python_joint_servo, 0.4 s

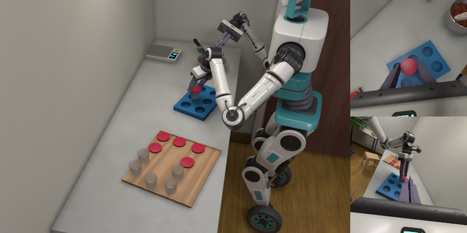R joints 16 5 6 122 -100 96 115, 415 -39 224, 18 95 -24, 91 -8 40, 3. L joints 36 44 -31 127 -124 99 22, 451 188 104, 37 -21 -91, -51 -86 0, 58. Torso joints 360. Base. Camera 11 1566 1091, 29 -72 -63, -93 -37 1
right.servo_j([0.283, 0.089, 0.104, 2.134, -1.740, 1.667, 2.005])
right.gripper.move(0.003)
left.servo_j([0.628, 0.768, -0.535, 2.217, -2.166, 1.726, 0.387])
left.gripper.move(0.058)
torso.move(0.360)
base.move(0.000, 0.000, 0.000)

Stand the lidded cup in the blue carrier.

right.servo_j([0.283, 0.089, 0.104, 2.133, -1.740, 1.667, 2.004])
right.gripper.move(0.000)
left.servo_j([0.735, 0.623, -0.636, 2.120, -2.117, 1.730, 0.176])
left.gripper.move(0.055)
